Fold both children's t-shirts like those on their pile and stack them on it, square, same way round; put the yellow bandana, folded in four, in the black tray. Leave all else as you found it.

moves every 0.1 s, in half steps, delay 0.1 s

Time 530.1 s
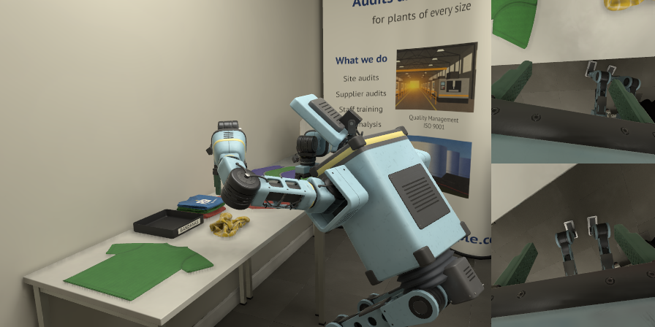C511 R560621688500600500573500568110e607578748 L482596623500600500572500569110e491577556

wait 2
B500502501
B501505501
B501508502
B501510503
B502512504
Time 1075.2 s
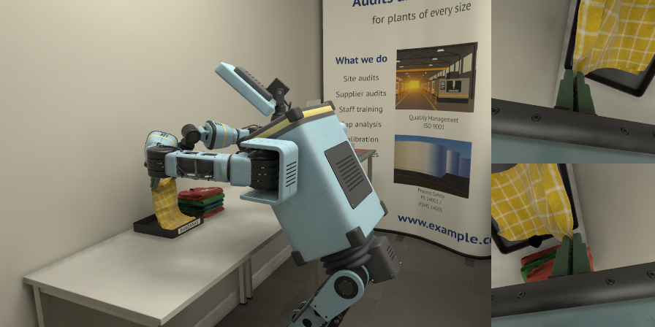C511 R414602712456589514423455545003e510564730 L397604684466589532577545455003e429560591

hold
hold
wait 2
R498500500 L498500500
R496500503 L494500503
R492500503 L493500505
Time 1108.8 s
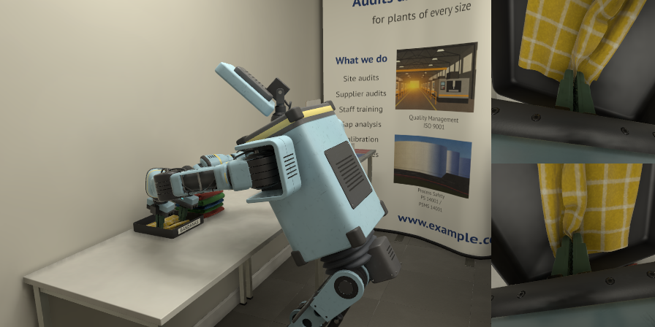C511 R423650704478597511417475549003e507583723 L401647680484596521583525450003e432581597

R507502495 L513502492e496500487
R507504493 L513504492e496500487
R507502495 L513502490e496498487
R509502494 L513502490
R509502494 L513502492
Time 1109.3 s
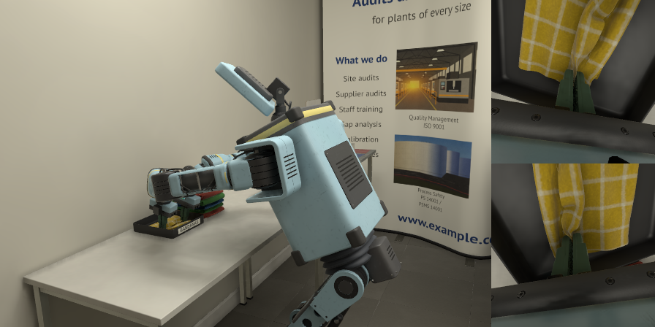C511 R425650703478597511416476549003e508582725 L405647678484596521583524450003e431581593

R507502495 L511502492
R507502495 L511502490
R507502495 L513502490
R507502495 L513502490
R507502495 L513502490
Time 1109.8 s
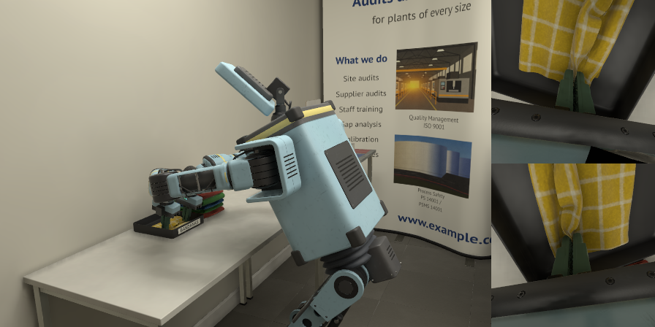C511 R427650702478597511417475549003e509582726 L408647676484596521583524450003e430581590

R505502495 L511502490
R505502495 L509502492
R505502495 L505500495
L504500497
hold
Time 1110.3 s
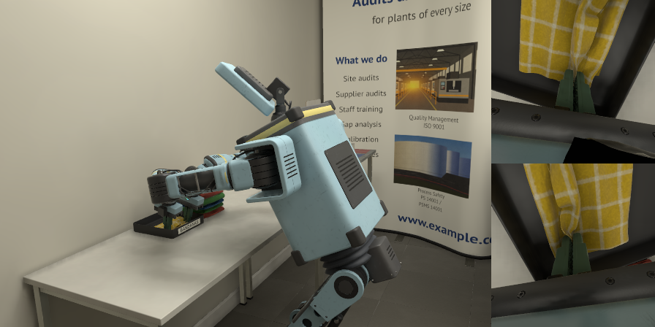C511 R428650701478597511417475549003e509583727 L410647674485597521583524450003e429581588

R500502500
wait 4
R500500500 L500498500
R500496500 L500496500
R498490500 L498492500
R498486500 L498488500
R498484500 L498484500
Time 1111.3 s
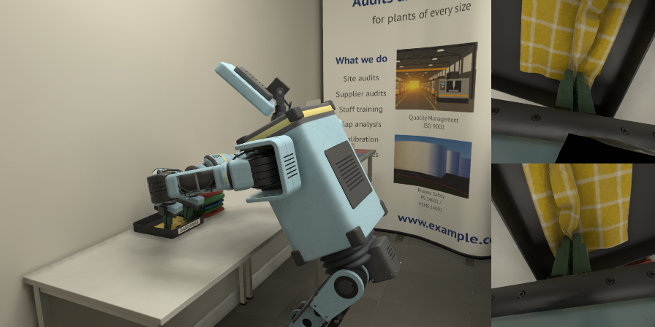C511 R428649701478597511416476549003e509582727 L410646674485597521583524450003e429580588

R498482500 L498482500502500502500
R498478500 L496480503
R498476502 L494478503
R496474503502500502500 L494474503
R494472503 L494474503
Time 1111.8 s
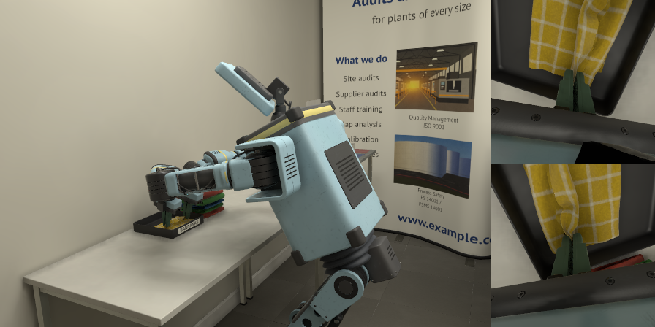C511 R428643701478597511417475549003e509579728 L409641674484596522583525450003e428578587

R494470503500500502500e499478504 L494474503500498502500
R494470503500500502500 L495472505e498480500
R495470505500500502500 L493472505503500504500e496478503
R493470505501500504500 L491472506
R493470505501500504500 L491472506503500504500
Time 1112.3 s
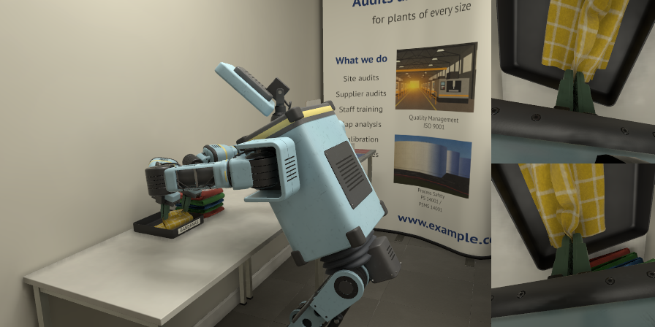C511 R426635702476596512417473549003e509574729 L407633675482596523583527451003e428573587

R491468506501498504500 L491470508
R489470508501498504500 L489472508501500504500
R487472508501500504500 L489474508
R487472508499500504500 L487476508503500504500
R487474508499500504500 L487476508
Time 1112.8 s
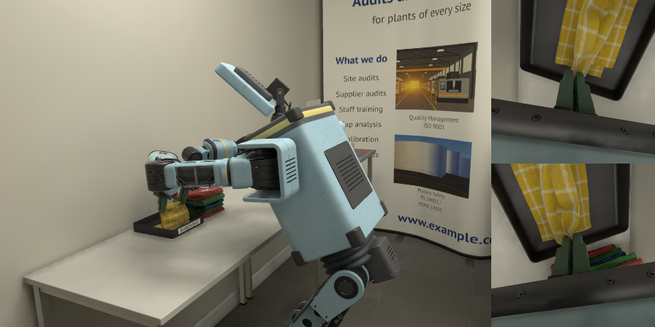C511 R423627704472595512418470548003e509571729 L405626677479595524582530452003e428570589

R485476510501500504500 L485476508503500504500
R485476510501500504500 L485478508503500504500
R483476509501500504500 L483480509503500504500
R482478511503500506500 L482480511503500504500
R480478511503500506500 L480482513503500506500
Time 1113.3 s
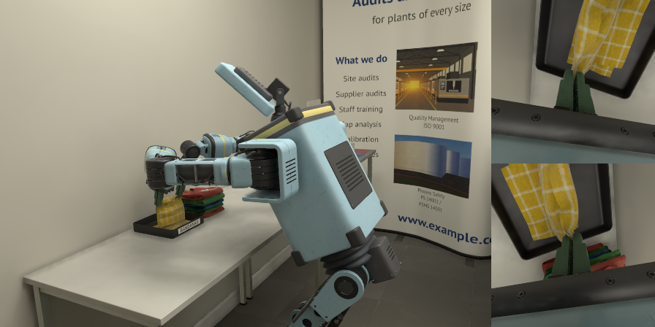C511 R419620706469594512419467548003e508568728 L401620680476593526581534452003e428568590

R478478514503498506500 L480482513503500506500
R476480514501498506500 L478482514503500506500
R476482516501500506500 L476484514503500506500
R476486516503500506500 L476488514
R476490514503500506500 L476494514503500504500
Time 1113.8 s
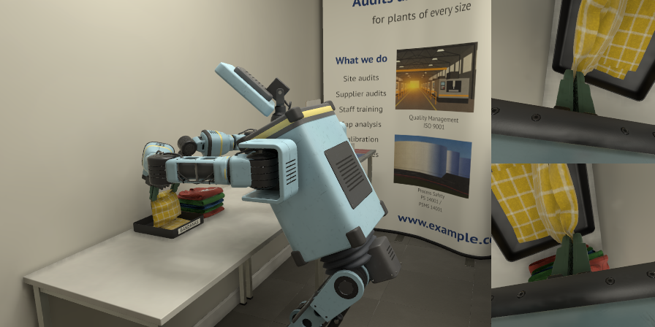C511 R413615710464592513420462547003e507567726 L395615683472592529579539453003e429566594

R474496514503500506500 L476498514503500506500
R474500516e490494485 L476504516503500506500
R472506517503500504500 L474508516503500504500
R471508519503500506500 L474510516503500504500
R474514516503500506500 L478512516503500504500
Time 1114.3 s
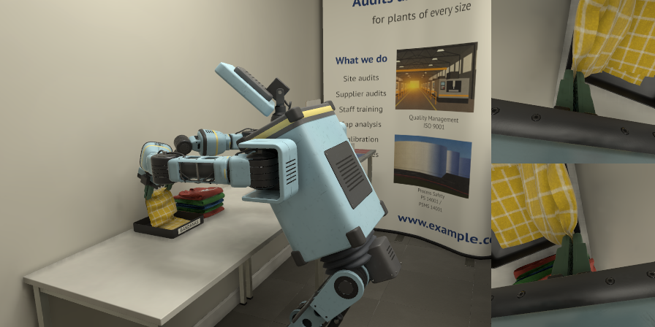C511 R406615714460590516422458546003e503567722 L388615687469590531578543454003e431568599

R476512514 L480514513503500504500
R482512511503500504500 L484516511503500504500
R487514508 L487514506
R491516508 L493514505
R492518503 L495516505
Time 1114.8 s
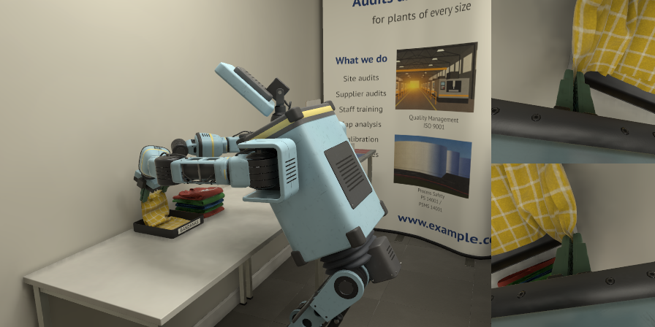C511 R401619718458589517423455545003e501569718 L383619690466589532577545455003e433570603

R494516501 L496516503
R496514501 L496514501
R498510502 L498512502
R498510502 L498510502
hold
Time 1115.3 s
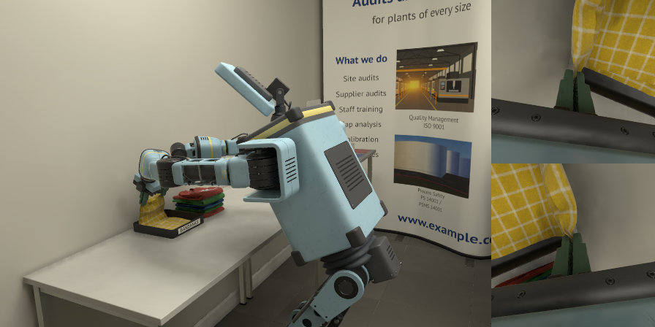C511 R400622718458589517423455545003e500571717 L382623691466589532577546455003e434572604

hold
hold
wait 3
L502498500
Le498490500
hold
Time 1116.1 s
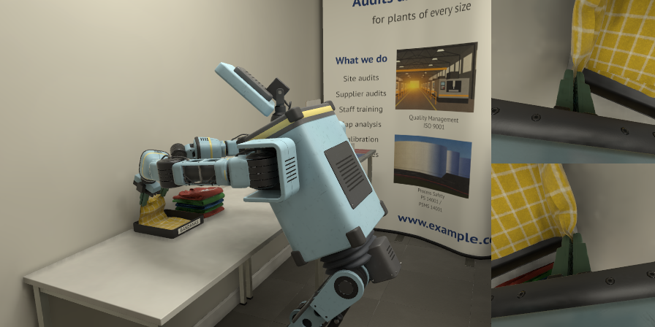C511 R400623718458589517423455545003e500571717 L383623691466589532577545455003e434571604

hold
L500502500
hold
R502500498
R504500497 L502500498
R506500497498500498500 L506500497498500498500
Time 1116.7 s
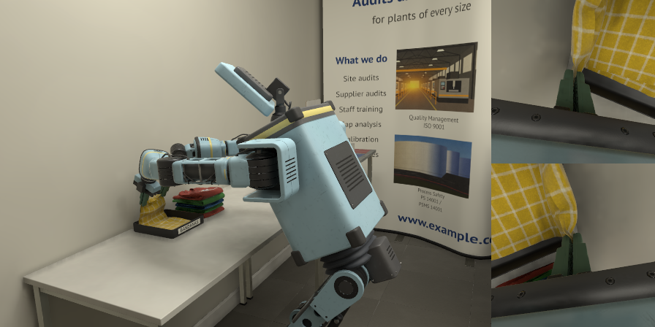C511 R400623718458589517423455545003e500571717 L383623691466589532577546455003e434571604

R507500495497500496500 L507500495497500496500
R511500494499500496500 L509500494497500496500
R513500492499500496500 L511500492497500496500
R515500492497500494500 L513500492497500496500
R515500490497500494500 L515500490497500494500
